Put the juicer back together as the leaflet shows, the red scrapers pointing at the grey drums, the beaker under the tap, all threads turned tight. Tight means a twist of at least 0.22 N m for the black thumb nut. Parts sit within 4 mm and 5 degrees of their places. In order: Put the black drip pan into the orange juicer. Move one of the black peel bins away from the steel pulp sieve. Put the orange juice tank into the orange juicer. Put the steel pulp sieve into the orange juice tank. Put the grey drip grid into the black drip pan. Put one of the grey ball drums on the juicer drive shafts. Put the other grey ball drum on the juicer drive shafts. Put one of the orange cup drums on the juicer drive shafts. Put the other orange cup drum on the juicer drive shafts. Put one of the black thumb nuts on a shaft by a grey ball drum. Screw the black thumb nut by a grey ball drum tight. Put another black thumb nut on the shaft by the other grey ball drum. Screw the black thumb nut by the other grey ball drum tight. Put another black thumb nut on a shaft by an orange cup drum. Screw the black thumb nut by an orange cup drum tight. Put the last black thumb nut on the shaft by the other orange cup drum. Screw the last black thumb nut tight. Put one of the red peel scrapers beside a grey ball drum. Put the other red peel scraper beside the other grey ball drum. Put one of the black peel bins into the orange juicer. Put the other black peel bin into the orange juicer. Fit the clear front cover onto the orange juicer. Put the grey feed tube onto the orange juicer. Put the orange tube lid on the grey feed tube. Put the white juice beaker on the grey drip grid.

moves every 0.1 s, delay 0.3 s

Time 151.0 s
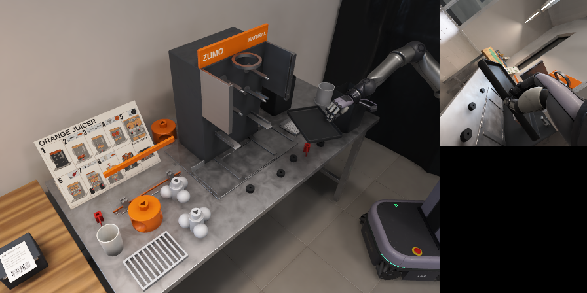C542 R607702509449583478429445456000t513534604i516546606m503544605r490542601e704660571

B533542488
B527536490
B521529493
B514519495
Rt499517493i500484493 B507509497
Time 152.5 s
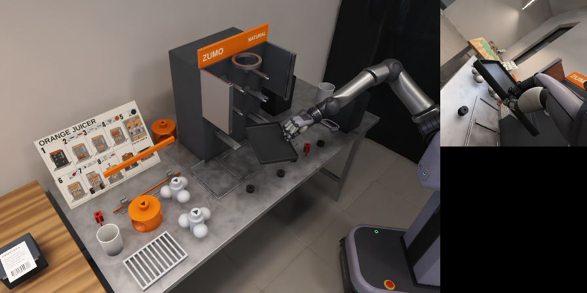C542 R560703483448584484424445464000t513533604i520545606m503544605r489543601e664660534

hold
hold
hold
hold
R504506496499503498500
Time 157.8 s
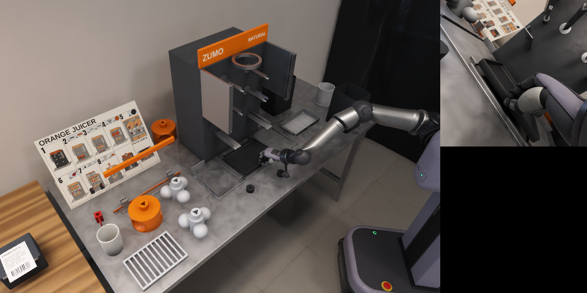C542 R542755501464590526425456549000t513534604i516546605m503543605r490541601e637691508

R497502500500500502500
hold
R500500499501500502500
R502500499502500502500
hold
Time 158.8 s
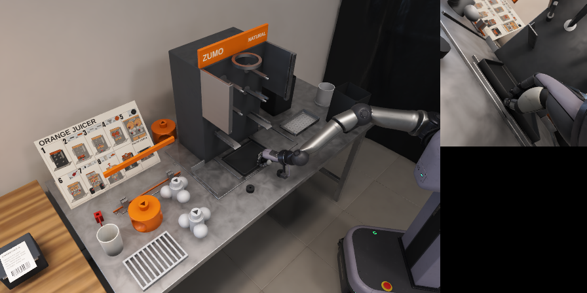C542 R540757502464590525424457549000t513534604i516546606m503543605r490541601e636693507

Rt500498500i500501500m500501500r500501500
Rt500497500i500502500m500503500r500503500
Rt500496500i500503499m500504499r500505500
Rt499491500i500507499m500510499r500511500
Rt499489501i501507499m500509500r500509500
Rt499488501i501504500r500508500
Rt500489501
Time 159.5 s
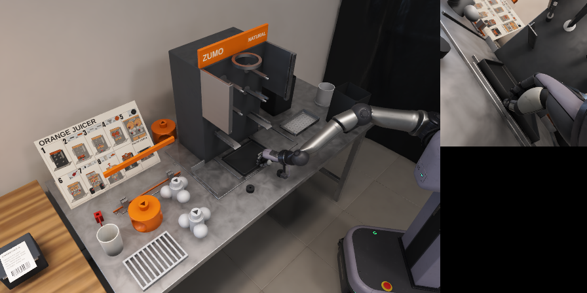C542 R541757502464590525425456549003t513532603i516549606m503546605r490544602e636693507

Rt500489501
R501500500t500491502
R500496500t500501501
R501490500t500506500
R501485499
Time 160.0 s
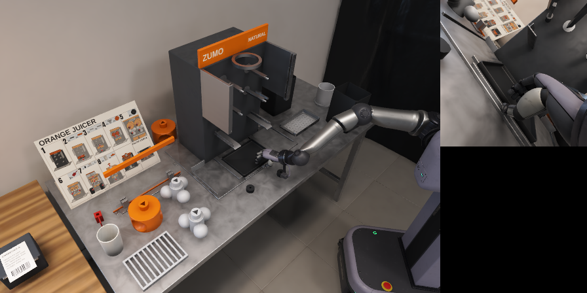C542 R541757501464590525424456549022t513520604i517555605m503555605r490555602e636693507

R506483497e502489507
R514483492
R519486489t500501500
R519491489
R514495492
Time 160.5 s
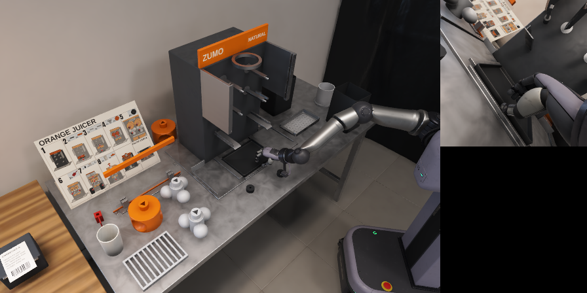C542 R541753501464590525425456549019t513523604i517555605m503555605r490555602e637691508

R508497495
R504498498
hold
hold
hold
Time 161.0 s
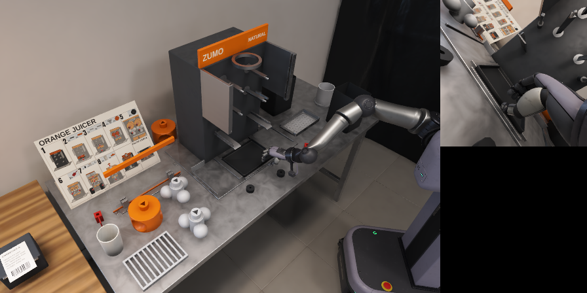C542 R547750498464590525425456549018t513524604i517555605m503555605r490555602e638686510

R505495506500501499500t500496500i501504500m500504500r500504501
R511489514500502498500
R520480527499504497500r500503500
R528472538499506497500i500501500
R532467547499507496500
R534466552499507496500
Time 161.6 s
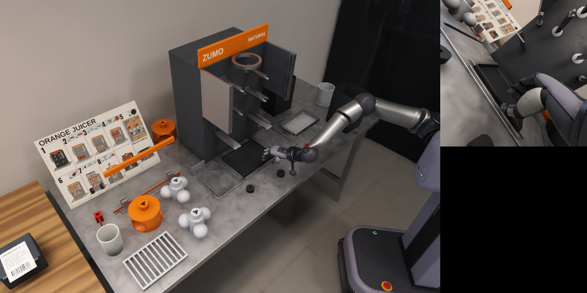C542 R548749500465590525425457550024t513521604i518557605m503558605r490558602e639684512

R534466555499507496500
R532467556500507497500e537479541
R529467557500507497500
R526468559500507498500
R523469560499507498500
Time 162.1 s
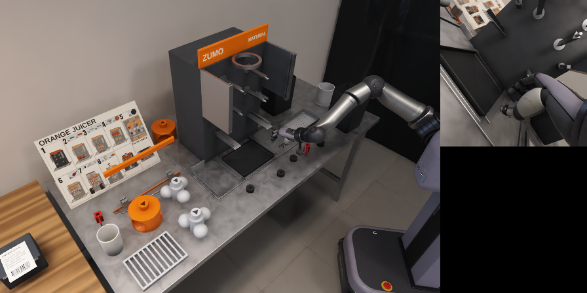C542 R560737518472592527427461556026t513520604i518558605m503559605r490559602e650672527

R520470562499507499500
R517470563500506500500
R514471565500506500500
R510472566500506501500
R508473567500506501500e520507517
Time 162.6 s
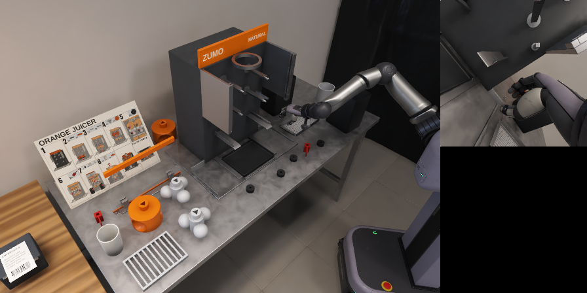C542 R571724543477593528432464564026t513520604i518558605m503559605r490559602e665666541

R507474567501505502500
R506475567501505503500
R507476568501505503500
R509477567501504504500
R512478565502504504500
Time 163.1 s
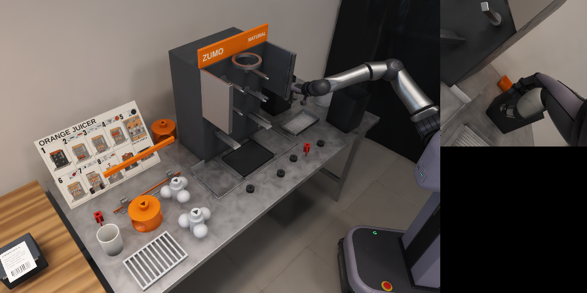C542 R575713570478593530438463569026t513520604i518558605m503559605r490559602e674668549

R515479561502503504500
R515483549502502503500
R513487535
R508492519501501502500
R504495509501501501500
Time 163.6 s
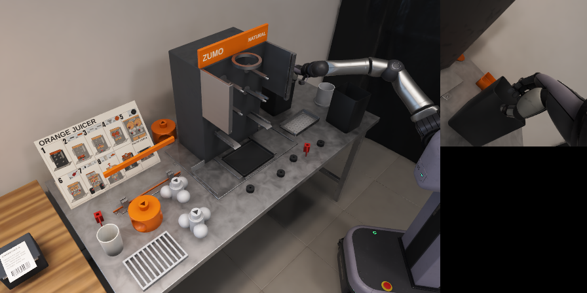C542 R579704597476592532443460572026t513520604i518558605m503559605r490559602e678671552

hold
hold
hold
hold
R500506498
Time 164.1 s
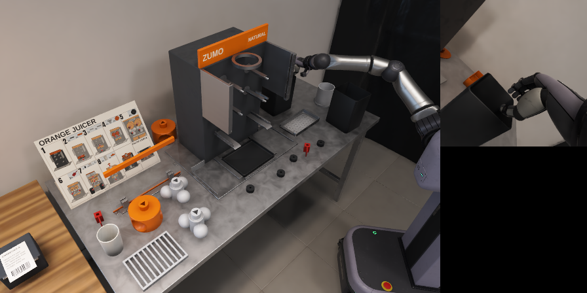C542 R582701607474591534445458572026t513520604i518558605m503559605r490559602e680672553

R500515498500501500500
R500528498
R500538498
R500538498500501500500
R500532499
R501521499
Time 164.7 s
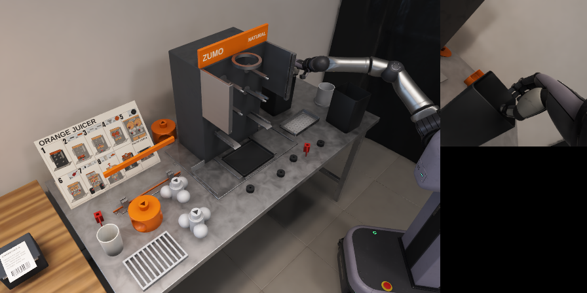C542 R582705606475591534446458573026t513520604i518558605m503559605r490559602e679673554

R501514499
hold
hold
hold
Rt500504500i500496500m500496500r500496500
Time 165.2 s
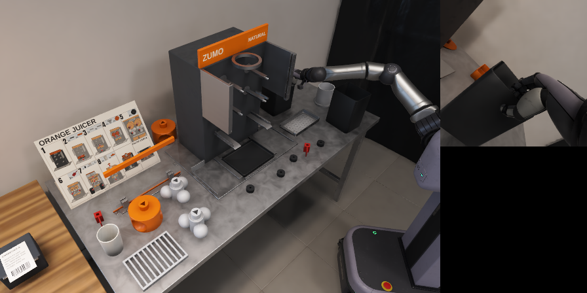C542 R582717606475591534446458573026t513520604i518558605m503559605r490559602e679676555

Rt500505500i500495500m500495500
Ri500495500m500495500r500496500
Rt500504500i500495500m500495500r500496500
Rt500503500i500495500m500495500r500496500
Rt500504500i500495500m500495500r500496500
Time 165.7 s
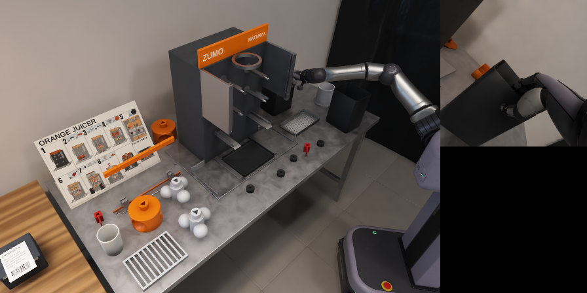C542 R582718606475591534446458573020t513523604i518555605m503556605r490556602e678676555

Rt500504500i500495500m500495500r500496500
Rt500504500i500495500m500495500r500496500
Rt500504500i500494500m500495500r500495500
Rt500504500i500495500m500495500r500495500
Rt500501500i500497499m500499500r500494500
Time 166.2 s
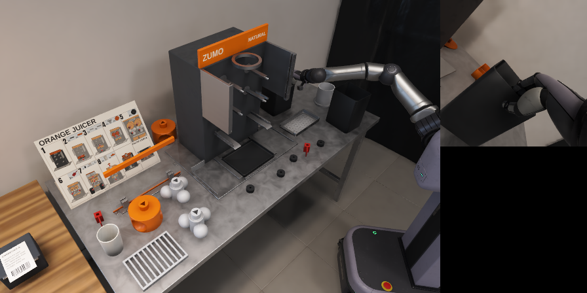C542 R582718606475591534446458573007t513528604i518548605m503548605r490550602e678676555

R501494499t501509497i499493497m501498499r500493500
R500487499t502519492i498488494m501496497
R500476499t503526489i499488494m501495497r500497499
R500465498t503525489r501495498
R501465498t502524490m500495498
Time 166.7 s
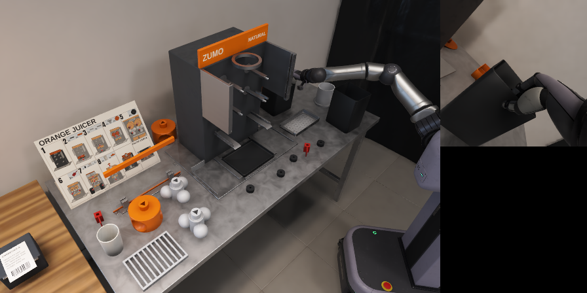C542 R582718606475591534446458573003t513528605i518544606m503543605r489543603e678676555

R501471498i497489496r501495498
R501482499
hold
Ri500487494
hold
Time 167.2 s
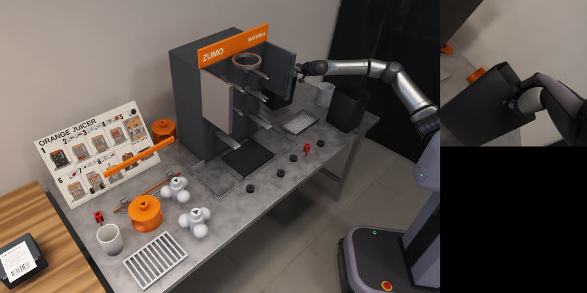C542 R582708606475591534446458573000t514531604i519543605m504542605r489541603e679673554

hold
Rt499523490
B500499499
B500491494
B499476484
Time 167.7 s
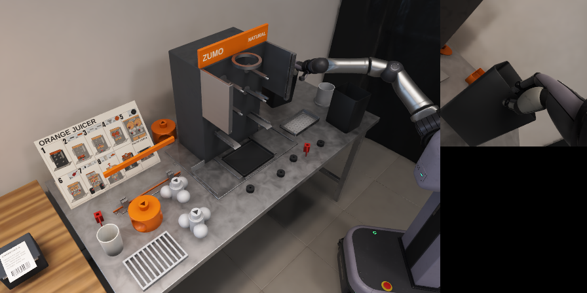C542 R582706606475591534446458573000t515531605i522542605m504541605r489540603e679673553

R502499502501500501500i495490495r501495497 B499461473
B498451465
B498447463
B498449465
B499458471
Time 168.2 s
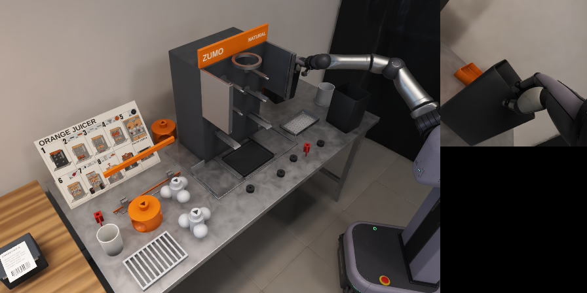C542 R591706620477591535450458575000t515531605i521542605m504542605r489541603e685673564

Ri497487494 B500473481
B500489492
hold
hold
hold
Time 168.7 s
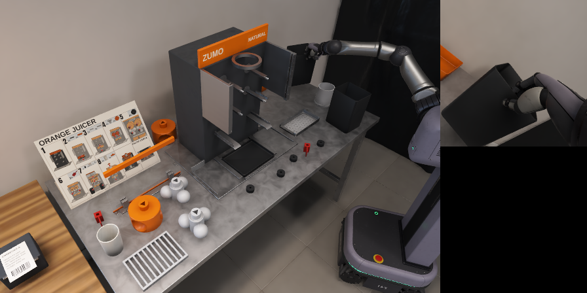C542 R617707658480591537459458581000t514531605i520543605m504541604r489539602e704673590

hold
hold
Rt498523489
hold
hold
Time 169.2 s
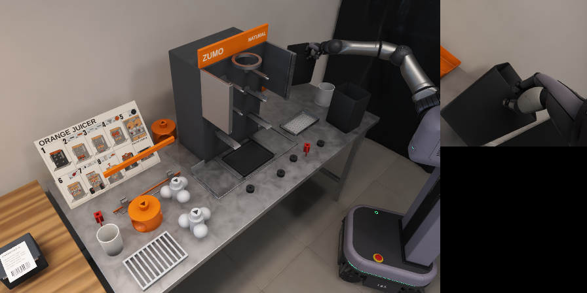C542 R617706658481591538459458581000t515531605i520543605m504541605r489540602e704673590

hold
R500498499500497500500
R500499500499494499500
R499502502498489498500
R498504502498484498500
R498505502499481499500
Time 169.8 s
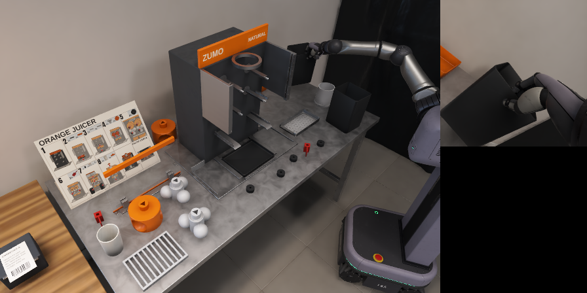C542 R617706658480591538458458580000t514531604i520543605m504541605r489540602e704673590

R498505502499482499500
R499503501500485500500i496486494m500495497r502495497
R500501501501490500500
R500499500501494501500
Rt498523490i497487494m501495497r500497498
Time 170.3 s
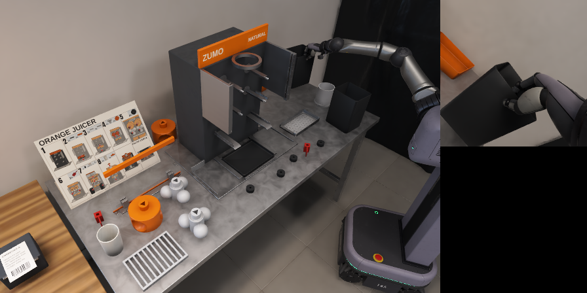C542 R616709659476592530441462571000t514531604i520543605m504541605r489540602e706676592

hold
hold
Rt498524489i494487493
R501498498
Ri495488494m500495497r502494497
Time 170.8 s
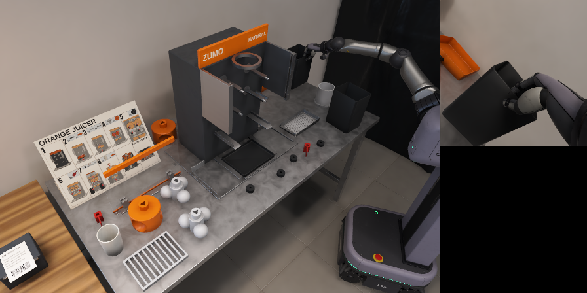C542 R615709659473592528435461566000t514531605i522541605m503541604r489541602e707678593

Ri497489495
R500499499
R500502499500502500500i500489496r501497498
R500508498499504500500i503491497m501494497
R500514498498506501500i502488496r499500500
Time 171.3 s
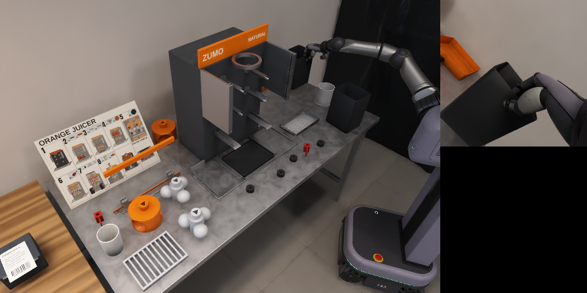C542 R615710659473592528435461566000t513531604i517543605m503541604r490541602e707678593

R500517498498506501500i498486494
R500516498
R500513498t501523489i496486493m502494496r501495498
R500509498
R501505499501501500500
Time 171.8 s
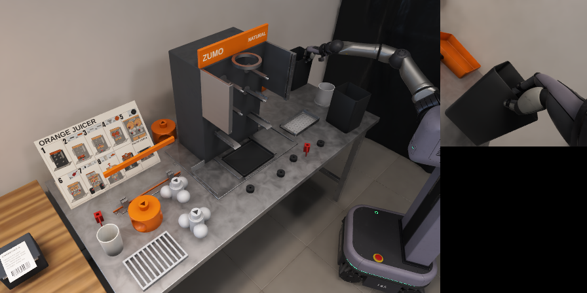C542 R615714659474593527439463570000t512531604i520543606m502542605r489542602e706678593

R501501499i497489494m500495497r501494497
hold
Ri499490496
Rt503523490i501492497m501494497r502494497
Ri501490496
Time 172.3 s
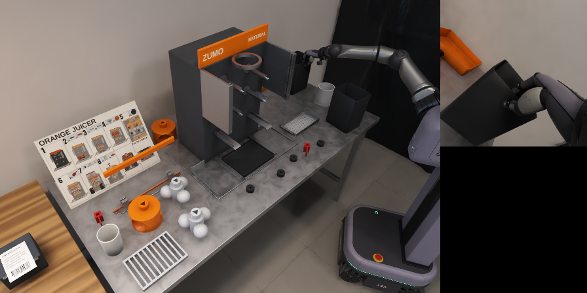C542 R615718659475593527440463571000t512531604i518542605m504542604r489542602e705679593

R500500499500500500500t501518493i499491496m500495497r501496498
Rt500506498i500497499m499498499r500498499
Rt499499500i500501500m499501500r499501500
Rt499498500i500502500m500502500r499502500
Rt499497500i500503500m500503500r500504500
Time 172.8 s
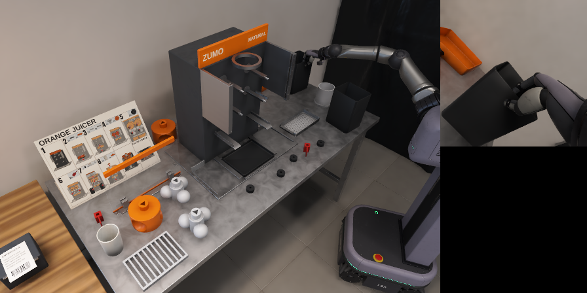C542 R615718659475593527440463571000t512532604i518543605m504542605r490541602e705679593

Rt500496500i500504500m500504500r500504500
R500499499t500489500i500512500m500513500r500514500
Rt501492500r500512500
Rt501496500
Rm500503501r501504500
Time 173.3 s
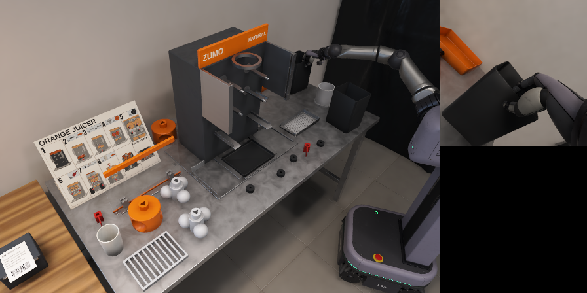C542 R615719659475593527440463571005t511528604i518547606m503546605r489545602e705679593

R500498499
R500495499
R500490499
R500481499
R500471498
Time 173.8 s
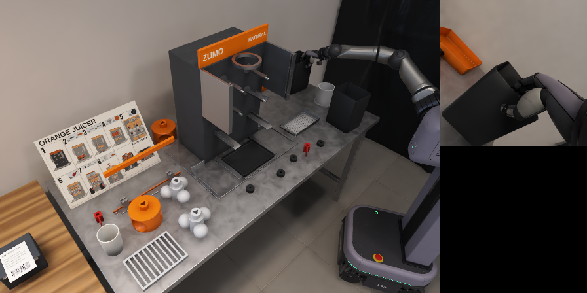C542 R615718659475593527441463571024t512521604i518557606m503557605r490558602e705679593

R500461498
R499456497502501499500t500501500i500499500m500499500r500499500
R496464495504503497500
R493474494505504496500
R494487495504504497500
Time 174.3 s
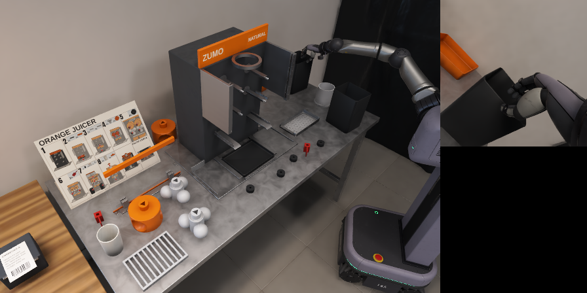C542 R615709659475593527441463572023t512521604i518557606m503557606r490558602e705677592

R496493497
hold
R500498499501500500500
hold
hold
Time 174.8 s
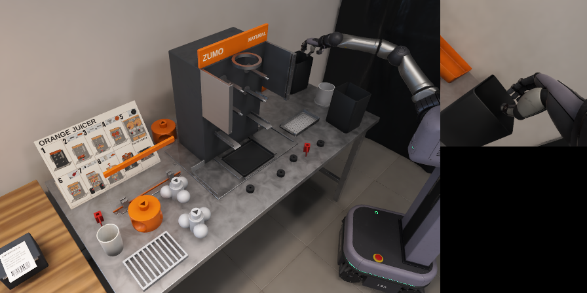C542 R613701658480592533442462572022t513522604i518556606m503556606r490557602e701673589

hold
B503501500
B513504502
B526509504
B539513506
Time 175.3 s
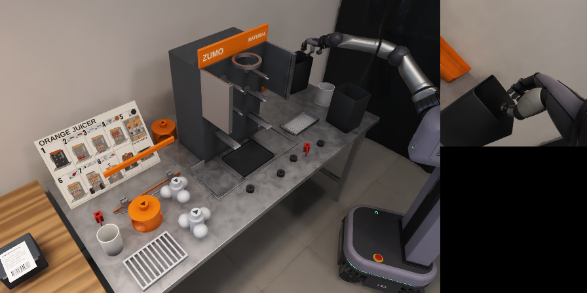C542 R613701658480592533442461572022t513522604i518556606m503556606r490557602e701673589

B549517507
B556519507
B558519508
B556518508
B551517507
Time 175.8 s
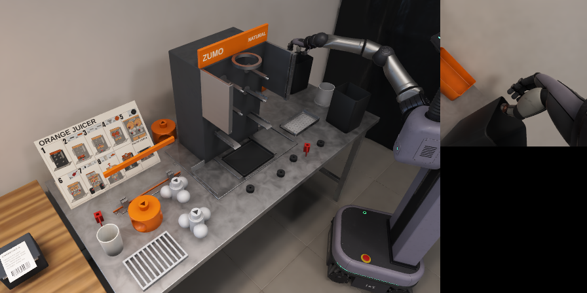C542 R590701655479592533441461571022t513522604i518556606m503556606r490557602e683673589

B542515506
B531511505
B518506503
hold
hold
